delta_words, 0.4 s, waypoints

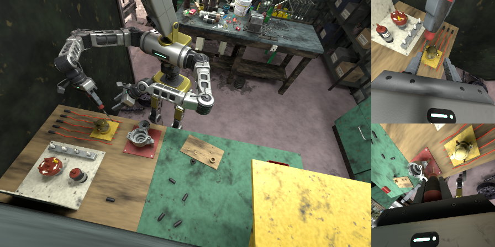R -380 688 558, 33 93 -17, -79 37 48, 29. L -300 719 578, -78 62 -7, -7 3 100, 54. Base. Camera 996, 7 83 55, 100 -9 0

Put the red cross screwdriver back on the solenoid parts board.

R right 7 up 37 near 24 tipnear 8 ccw 4 tipright 18 close 29 L left 9 up 91 near 28 tipaway 2 cw 13 tipleft 3 B500500500
